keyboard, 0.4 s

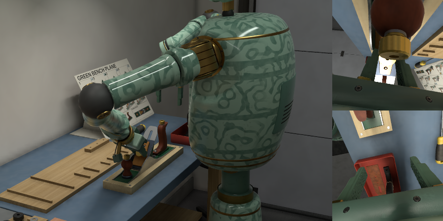R 13 543 1871, -1 100 0, -90 -1 44, 80. L -93 649 1598, 33 70 63, -84 -8 53, 31. Base. Camera 1616, 0 30 95, 100 0 0

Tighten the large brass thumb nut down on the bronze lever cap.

L> d1 i8 e17 j16 z15
